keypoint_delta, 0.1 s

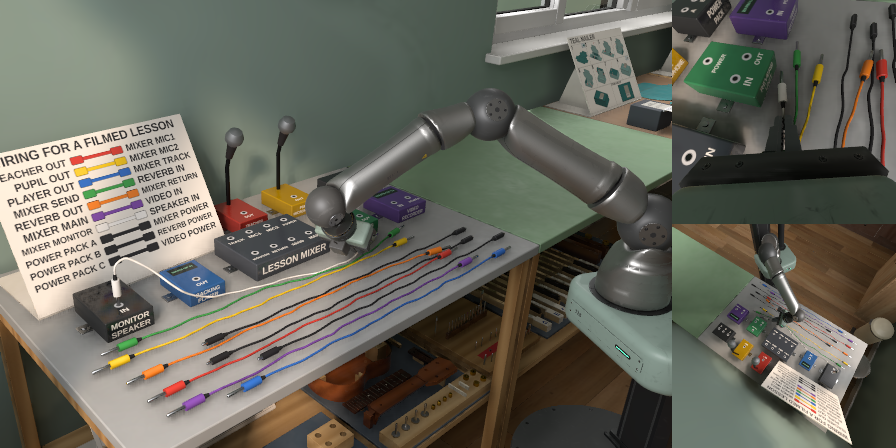R 69 671 1279, 32 71 63, 89 0 -46, 2. Base. Camera 687, 1 43 90, 100 -3 0

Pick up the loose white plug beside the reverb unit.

R498500491503500499495500504 B500500500
